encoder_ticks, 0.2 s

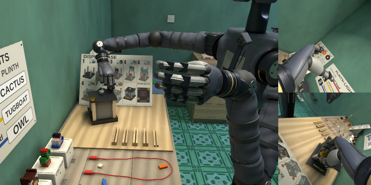R joints 86 48 -93 55 128 -90 -100, 572 -343 153, 0 -1 -100, -26 97 -1, 22, tips 15 27 125, 23 65 125, 7 64 125, -10 40 66, -21 39 59. L joints 24 19 16 140 -1 -64 96, 517 363 481, 95 -28 14, -25 -95 -21, 96, tips 15 12 123, 21 -106 124, 4 -106 125, -13 -107 122, -28 -104 102. Torso joints 698. Base. Camera 643 765 608, -19 -90 -40, -98 19 3
3031,2596,987,2678,3500,1028,911,22,15,27,125,23,65,125,7,64,125,-10,40,66,-21,39,59,2318,2265,2232,3639,2040,1319,3135,96,15,12,123,21,-106,124,4,-106,125,-13,-107,122,-28,-104,102,698,0,0,2048

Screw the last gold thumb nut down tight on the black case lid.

3042,2697,973,2832,3490,1219,1157,17,16,34,124,23,64,125,6,62,124,-10,40,65,-21,39,58,2322,2267,2232,3639,2042,1314,3135,96,15,12,123,21,-106,124,4,-106,125,-13,-107,122,-28,-104,102,696,0,0,2048
